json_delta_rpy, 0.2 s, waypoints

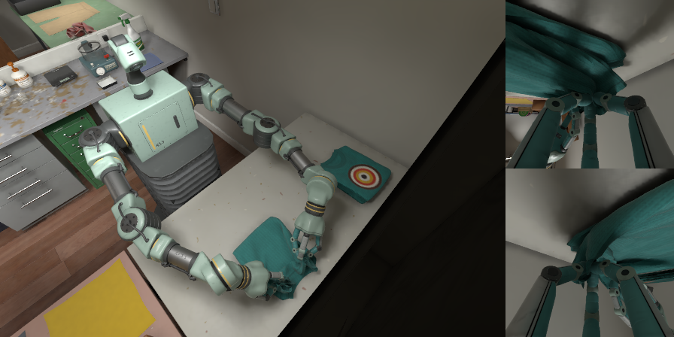R 754 -66 64, 33 53 -78, -47 81 35, 1, tips 0 -9 145, 8 4 144, -3 7 143. L 754 40 69, 28 -66 -69, 67 66 -35, 0, tips 0 15 144, 6 -1 142, -3 -1 141. Base. Camera 896 -237 901, -48 39 -78, 69 72 -6

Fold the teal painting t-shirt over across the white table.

{"right": {"position": {"x": 1.0, "y": 0.6, "z": -5.7}, "rotation": {"roll": 0.3, "pitch": -0.3, "yaw": -0.5}, "grip": 0.22, "thumb": {"thumb_x": 0.0, "thumb_y": 27.8, "thumb_z": -19.2}, "index": {"index_x": -30.5, "index_y": -17.4, "index_z": -28.0}, "middle": {"middle_x": 24.8, "middle_y": -20.2, "middle_z": -26.8}}, "left": {"position": {"x": 1.7, "y": 5.0, "z": -9.5}, "rotation": {"roll": 0.6, "pitch": 1.0, "yaw": 2.0}, "grip": 0.17, "thumb": {"thumb_x": 0.0, "thumb_y": -22.6, "thumb_z": -14.1}, "index": {"index_x": -28.9, "index_y": 14.5, "index_z": -25.4}, "middle": {"middle_x": 25.2, "middle_y": 13.5, "middle_z": -23.5}}}
